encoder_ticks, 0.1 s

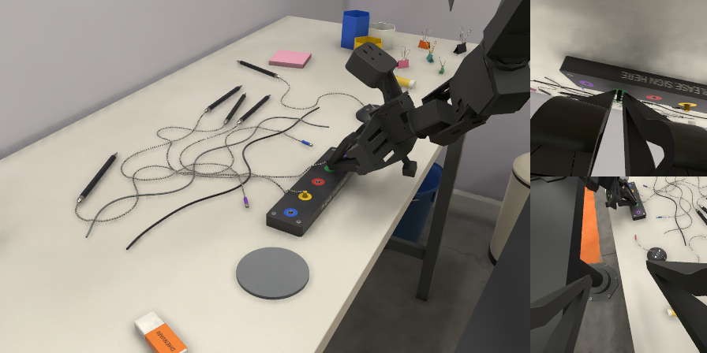R joints 29 1 113 46 55 88, 347 -171 182, -4 66 -75, 99 11 5, 66. L joints 59 28 113 -83 42 126, 414 141 32, 77 -1 -64, 1 100 0, 9. Camera 140 701 392, 49 -69 -53, -82 -57 0
2379,2060,3337,2576,2678,3045,66,2719,2371,3334,1108,2521,3483,9

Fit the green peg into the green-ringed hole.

2379,2060,3337,2576,2678,3045,66,2720,2371,3334,1109,2521,3480,19
